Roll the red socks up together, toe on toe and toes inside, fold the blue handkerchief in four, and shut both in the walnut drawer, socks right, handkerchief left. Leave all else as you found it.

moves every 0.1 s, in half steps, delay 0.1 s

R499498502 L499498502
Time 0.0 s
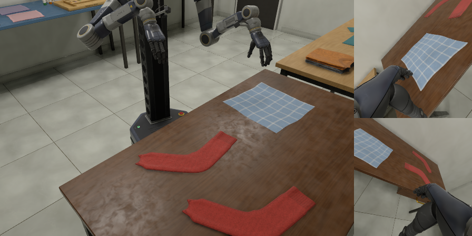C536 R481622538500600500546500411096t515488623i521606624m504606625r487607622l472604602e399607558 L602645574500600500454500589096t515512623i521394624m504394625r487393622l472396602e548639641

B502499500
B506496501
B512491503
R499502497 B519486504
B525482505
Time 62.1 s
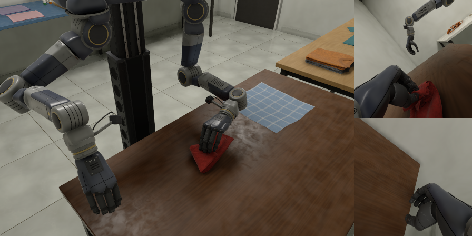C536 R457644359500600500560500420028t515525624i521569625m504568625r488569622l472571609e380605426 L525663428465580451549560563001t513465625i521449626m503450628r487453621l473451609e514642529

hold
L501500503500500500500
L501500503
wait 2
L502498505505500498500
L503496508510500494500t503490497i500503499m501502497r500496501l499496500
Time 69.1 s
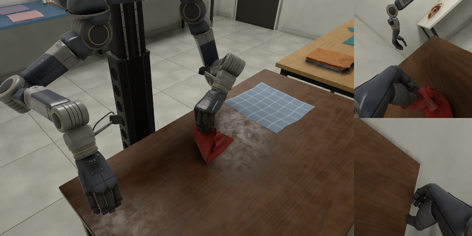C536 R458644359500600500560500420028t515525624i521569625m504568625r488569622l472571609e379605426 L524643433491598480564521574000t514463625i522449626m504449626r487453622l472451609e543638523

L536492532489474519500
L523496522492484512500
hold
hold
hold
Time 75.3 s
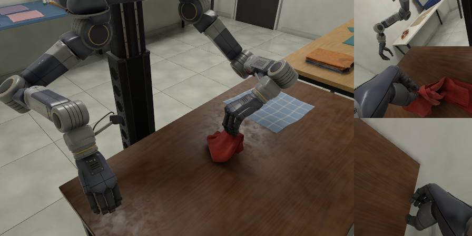C536 R458644359500600500560500420028t515525624i521569625m504568625r488569622l472571609e379605426 L547641426490599497596510526000t513463625i522449626m504449626r487453622l472451609e570617502

L512516494509516458500
L507522494507514457500
L503526495506512459500
L499532497505510462500
L489536499503506470500
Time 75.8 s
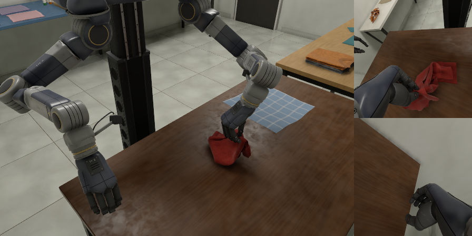C536 R458644359500600500560500420028t515525624i521569625m504568625r488569622l472571609e379605426 L551646424529595504595470512000t514463625i522449626m504449626r487453622l472451609e573608494

L480538500501502478500
L474540499501500485500
L471540500501500489500
L471540502501500494500
L471538500
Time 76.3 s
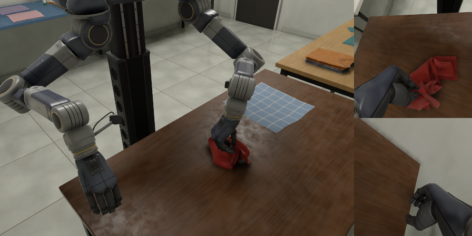C536 R458644359500600500560500420028t515525624i521569625m504568625r488569622l472571609e379605426 L546656423548588505587452508000t514463625i522449626m504449626r487453622l472451609e569610490

L473536501499500502500e488508497
L473532501498500504500
L478526500
L484518501499500502500
L492508503
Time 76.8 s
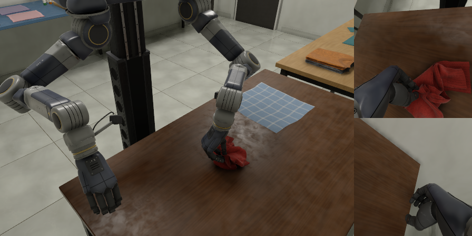C536 R458644359500600500560500420028t515525624i521569625m504568625r488569622l472571609e379605426 L539666422548588505587452509000t514463625i522449626m504449626r487453622l472451609e566613489

hold
hold
hold
L499496502t502487496i498506498m500503498r500498500l500498500
L499494502t502497498i499497500m500495499r500492500l499493500
L501494503499500502500t502507499i499487500m500486500r500480502l499483501
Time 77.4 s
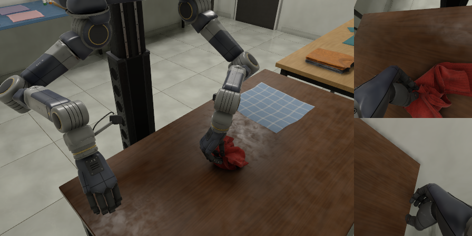C536 R458644359500600500560500420028t515525624i521569625m504568625r488569622l472571609e379605426 L538667422547588505588452509000t513463625i522449626m504449626r487452622l472451609e565614489

L501494503t502511500i500485500m501489500r500486500l500481500
L498484504499500506500t501512500i500485498m500489500r501493499
L496472503498500513500t500506500i500492499r500495499l501494499
L504466502498500519500
L512464503497500525500m500499500r500496500
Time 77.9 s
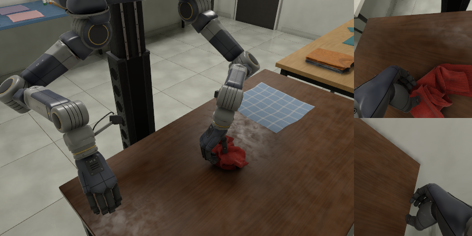C536 R458644359500600500560500420028t515525624i521569625m504568625r488569622l472571609e379605426 L537662422541591504591459509026t515474624i521432625m504433625r488435622l472430609e566613491

L528468507496500536500
L540476508497500543500
L540484508497500539500
L530488507495500529500
L514494504498500514500
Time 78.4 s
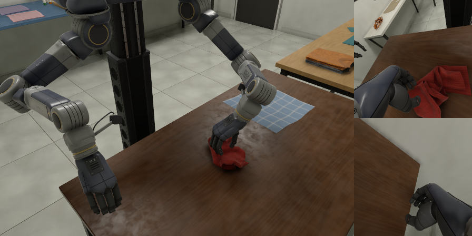C536 R458644359500600500560500420028t515525624i521569625m504568625r488569622l472571609e379605426 L544656423512599502599488509027t515474624i521432625m504433625r488432621l472430609e569614496

L503498504500500504500
L499498502
hold
L503500504500502500500
L511506505501510503500
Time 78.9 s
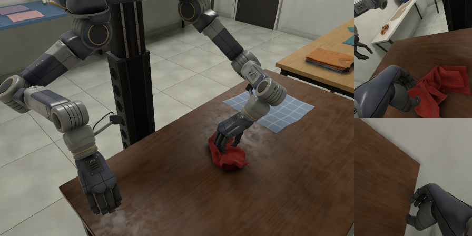C536 R458644359500600500560500420028t515525624i521569625m504568625r488569622l472571609e379605426 L545655423505600500599495509027t515474624i521432625m504433625r488432621l472430609e569615497

L519514507500520504500
L532522506500534509500
L542528509501544512500
L538530509501540512500
L530534507500532509500
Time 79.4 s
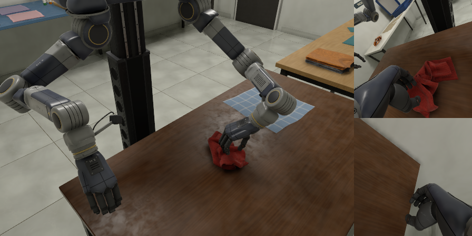C536 R458644359500600500560500420028t515525624i521569625m504568625r488569622l472571609e379605426 L552660424499600501599501486027t515474624i521432625m504433625r488432621l472430609e569611491

L517536506500518504500
L505538504
L500532504
L501524503
L501516503m500499501
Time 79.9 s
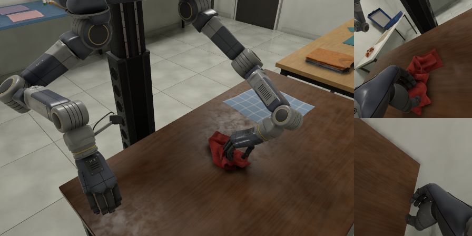C536 R458644359500600500560500420028t515525624i521569625m504568625r488569622l472571609e379605426 L555669425494600502595506471026t515474624i521432625m504433624r488432621l472430609e567609485

L501514503501500498500r500499500
Lm500498502
hold
Li500499501m500497503r500498501
hold
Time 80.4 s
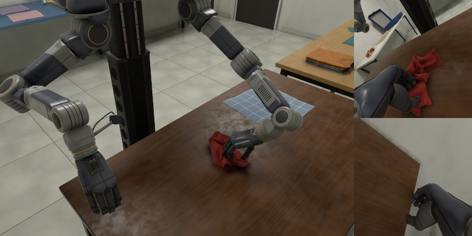C536 R457644359500600500560500420028t515525624i521569625m504568625r488569622l472571609e380605426 L555670425493600502595507471026t515474624i521433626m504433624r488432622l472430609e566608485

hold
L500514504t500496500i500505500m500503501r500504500l500505500
L497514505501500498500r500505500
L496514505t500496500i500506500m500503501r500505500l500505500
L496514505501498498500t500496500i500506500m500503501r500505500l500505500
L497514505501498498500i500505500r500505500l500505500
L498514504t500496500i500506500m500502502r500504500l500505500
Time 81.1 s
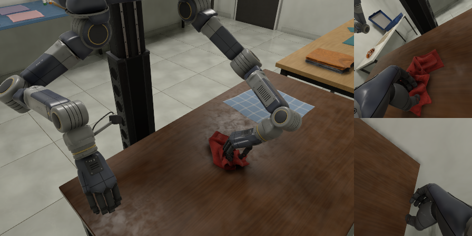C536 R457644359500600500560500420028t515525624i521569625m504568625r488569622l472571609e380605426 L554670426492600502595508470016t515470624i521439626m504439624r488438621l472436609e566609485

L498514504501500498500t500496500i500506500m500502502r500505500l501505500
L497514505t500496500i500506500m500502502r500505500l501505500
L498514504501498498500t500495500i500507499m500502501r500505500l500505500
L500514504t500494500i500507499m500502502r500505500l500505500
Lt500493499i500507498m500498501r500505500l500505500
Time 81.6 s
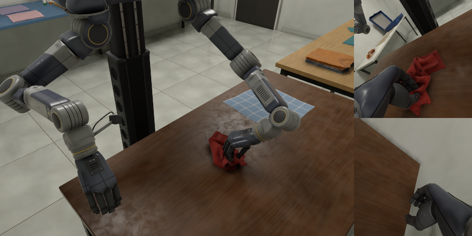C536 R457644359500600500560500420028t515525624i521569625m504568625r488569622l472571609e380605426 L553670426491600502595509471006t515466625i521447626m504444624r488446622l472445609e566610485

Lt500495499i499503499m500498501r500505500
L501512503t501490497i499505498m500500501r500505500l500503500
L500506504501498498500t501485496i499507498m500501501e505498503
L497492505500492496500t502484495i499509497
L496476505499488493500
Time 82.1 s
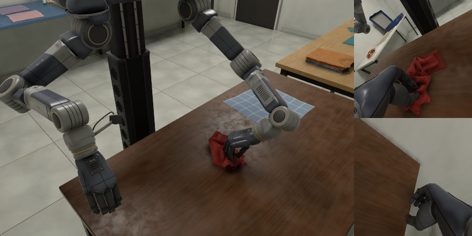C536 R458644359500600500560500420028t515525624i521569625m504568625r488569622l472571609e380605426 L553669426492600502595508471003t515465625i521448626m504446624r487451622l472450609e567609486

L493462506498486490500t501485495m500501500r500502499
L493454506498486490500
L493460506499488493500m500502499
L496472505500490496500
L498486504
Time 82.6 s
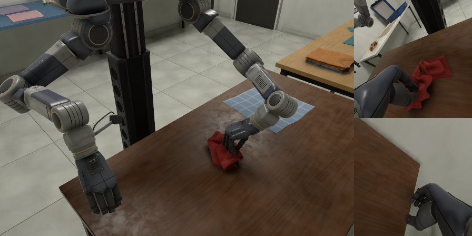C536 R458644359500600500560500420028t515525624i521569625m504568625r488569622l472571609e379605426 L552661426499600500598501482001t514462625i521448626m504445625r487453622l472451609e570611493

hold
hold
hold
hold
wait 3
L496486500500498500500
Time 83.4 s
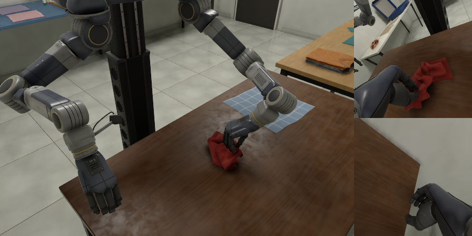C536 R458644359500600500560500420028t515525624i521569625m504568625r488569622l472571609e379605426 L551659427500600501599500484001t514462625i521448626m504445625r487453622l472451609e570611493

L489472499
L480456500498496499500
L476444500498494499500
L474438499500492500500e509486495
L472440498500492500500e509482491
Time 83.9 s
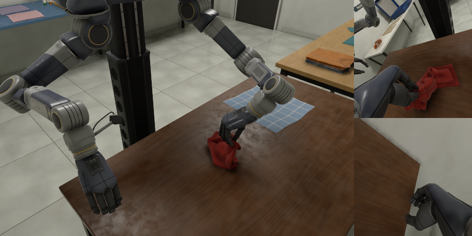C536 R458644359500600500560500420028t515525624i521569625m504568625r488569622l472571609e379605426 L547649426501600500599499488001t514462625i521448626m504445625r487453622l472451609e571611493

L469446496500494500500
L462450495499494502500
L457458493
L452464493500496500500
L449466491500494500500
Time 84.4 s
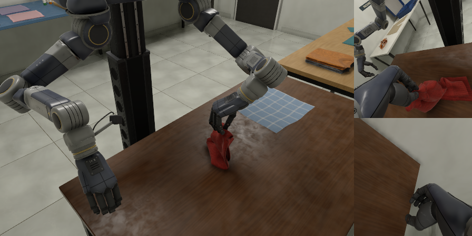C536 R458644359500600500560500420028t515525624i521569625m504568625r488569622l472571609e379605426 L537635424500600500600500493001t514462625i521448626m504445625r487453622l472451609e571608490

L451466492
L461472495500496500500
L473480496
L485490499
L495496502499500502500
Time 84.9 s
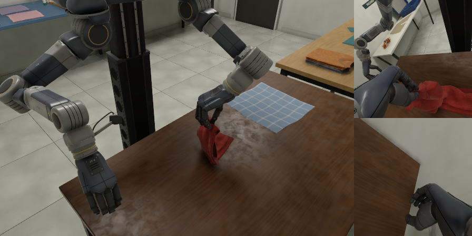C536 R458644359500600500560500420028t515525624i521569625m504568625r488569622l472571609e379605426 L526628422501600500600499497001t514462625i521448626m504445625r487453622l472451609e569606485

hold
hold
hold
L501500503
hold
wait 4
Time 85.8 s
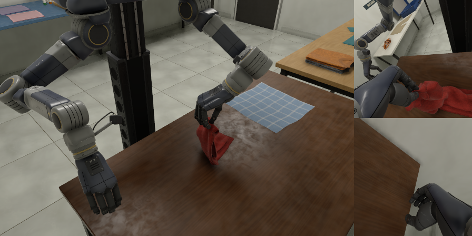C536 R458644359500600500560500420028t515525624i521569625m504568625r488569622l472571609e379605426 L526628421500600500600500497001t514462625i521448626m504445625r487453622l472451609e569606485

L485502499500496500500
L469506494500490500500
L450512489500486500500e488508492
L437516488500484500500
L433520488500484500500
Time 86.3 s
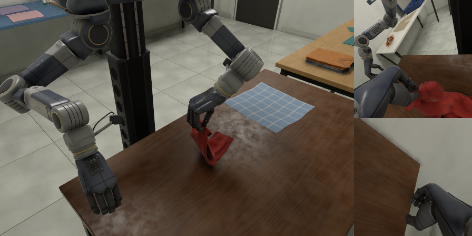C536 R458644359500600500560500420028t515525624i521569625m504568625r488569622l472571609e379605426 L518630419500600501600500505001t514462625i521448626m504445625r487453622l472451609e567607484

L434524491498490499500
L435530496498500499500
L437536501499508502500
L441540503499512502500
L441540503500512500500
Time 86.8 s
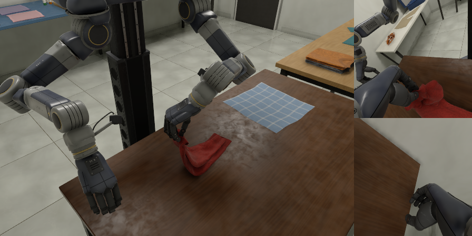C536 R458644359500600500560500420028t515525624i521569625m504568625r488569622l472571609e379605426 L499640417500600501600500506001t514462625i521448626m504445625r487453622l472451609e558612480

L445540505500510500500
L449542505497508501500e478508490
L454544503
L458542504
L460542505500500500500
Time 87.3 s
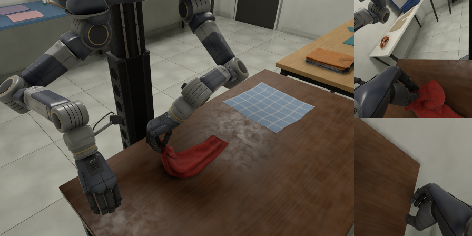C536 R458644359500600500560500420028t515525624i521569625m504568625r488569622l472571609e379605426 L486650418500600500600500500001t514462625i521448626m504445625r487453622l472451609e553614477

L463542504
L470536503
L479524503
L489512504
hold
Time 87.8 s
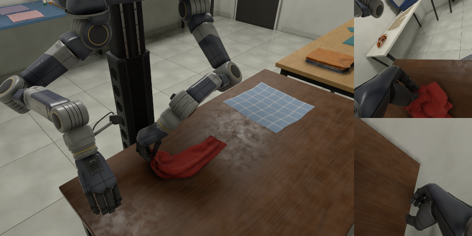C536 R458644359500600500560500420028t515525624i521569625m504568625r488569622l472571609e379605426 L478660418500600500600500500001t514462625i521448626m504445625r487453622l472451609e547618477

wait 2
L499498502
L501498503499500502500
L513494502500500509500
L526488501500500518500
L541484502501500527500
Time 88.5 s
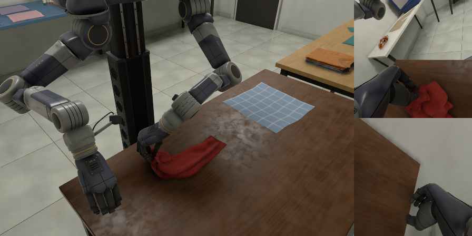C536 R457644359500600500560500420028t515525624i521569625m504568625r488569622l472571609e379605426 L479659418496600500600504500001t514462625i521448626m504445625r487453622l472451609e547618478

L551484504499498535500
L557492505498494541500
L559504506497490543500
L558516508498486541500
L553522510497482539500
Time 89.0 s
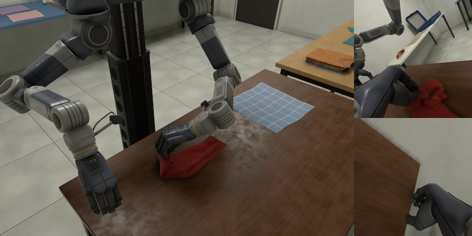C536 R458644359500600500560500420028t515525624i521569625m504568625r488569622l472571609e379605426 L492658418461592497592539505001t514462625i521448626m504445625r487453622l472451609e551626490

L544530514496480531500
L535536514497480525500
L525532512499482517500e490516535
L515524510498486510500
L508512506
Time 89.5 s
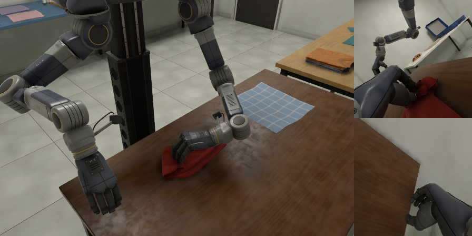C536 R458644359500600500560500420028t515525624i521569625m504568625r488569622l472571609e379605426 L501665420441580486578560519001t513462624i521448626m504445625r487453622l472451609e547633503

L503504504
L501498503500500500500
hold
L501498503t503487496
L505498503502500492500t502493497i499504498m500499499r500495501l499496500
L509496504502500486500t502503499i500491501m500493500r500490500l499490501
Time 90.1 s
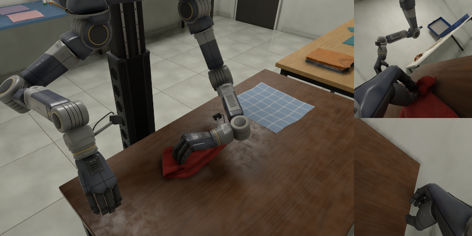C536 R458644359500600500560500420028t515525624i521569625m504568625r488569622l472571609e379605426 L502666421441579485577561520001t514462624i521448626m504444625r487453622l472450609e547634505

L509494504504500482500t501511500i500487500m500490501r499482500l499482501
L509494504506500483500t501513501i500486500m500490501r500486500l500487500
L513494506506500478500i500491499m500495501r500490500
L516492508506500474500t500504500i500497499m500498500l501496499
L516486508507500470500
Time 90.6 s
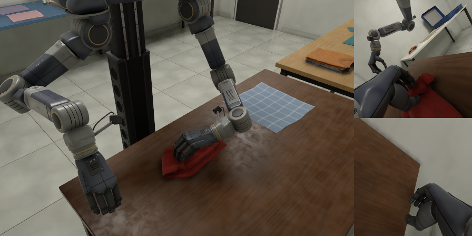C536 R458644359500600500560500420028t515525624i521569625m504568625r488569622l472571609e379605426 L506666422457589489587545522025t515473625i521433626m504433626r487434622l471434610e549633505

L515478505508500469500
L505464504509502467500
L492452503508502464500
L465458499507506461500e526462446
L438472495509510458500
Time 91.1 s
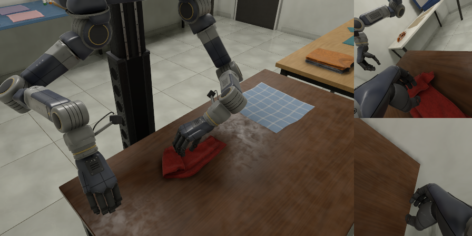C536 R458644359500600500560500420028t515525624i521569625m504568625r488569622l472571609e379605426 L508657422487599496596514523025t515474624i521434625m504433625r487433622l472431609e555628501

L418486492510514456500
L410494493507516457500
L425496495505512465500
L446496497503508475500
L473498501502504487500
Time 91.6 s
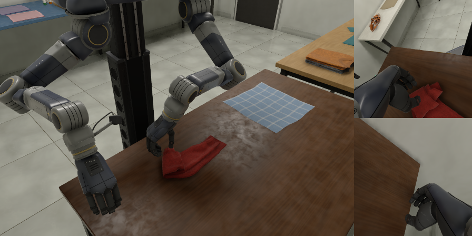C536 R457644359500600500560500420028t515525624i521569625m504568625r488569622l472571609e379605426 L489655420524597503596475511025t515474624i521433625m504433625r487433622l472431609e551616477

hold
hold
hold
L501500503496488503500t500504500i500495500m500496500r500495500l501495500
L503498504493472506500t500512500i500487500m500487500r500487500l501487500
